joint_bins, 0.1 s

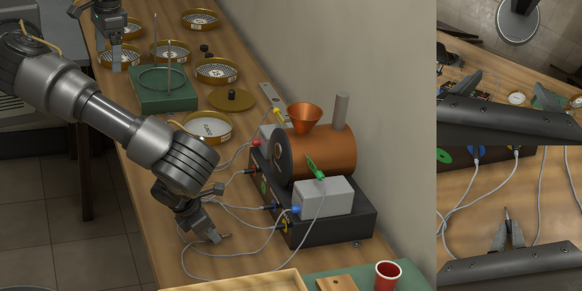R joints 70 54 -124 114 -15 -53 -56, 469 -342 16, 54 -3 -84, -6 -100 0, 12. L joints 135 -5 -101 121 -52 30 -137, 315 -33 379, 0 0 -100, 0 100 0, 110. Torso joints 779. Camera -157 -1553 1159, 38 75 -54, 90 -43 5

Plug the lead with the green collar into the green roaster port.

129 128 128 129 127 128 129 1 128 128 128 128 128 128 128 255 128
